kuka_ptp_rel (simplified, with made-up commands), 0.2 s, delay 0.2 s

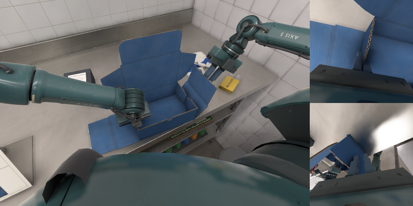R joints 67 83 -75 95 -65 77 -148, 401 -389 121, 1 48 -88, -42 -79 -44, 16. L joints 94 -6 -122 93 -110 62 -72, 412 -78 18, 34 -1 -94, -2 -100 0, 2. Torso joints 486. Base. Head -24 51. Camera 97 -31 508, 57 -26 -78, -41 -91 0

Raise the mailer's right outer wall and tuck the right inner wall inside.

R: PTP_REL {A1 3.51, A2 -1.19, A3 -3.76, A4 3.43, A5 -1.18, A6 -1.98, A7 2.32}
R: GRIP(38.6)
L: PTP_REL {A1 -0.05, A2 -0.05, A3 -0.03, A4 -0.06, A5 -0.03, A6 -0.01, A7 0.02}
L: GRIP(0.1)
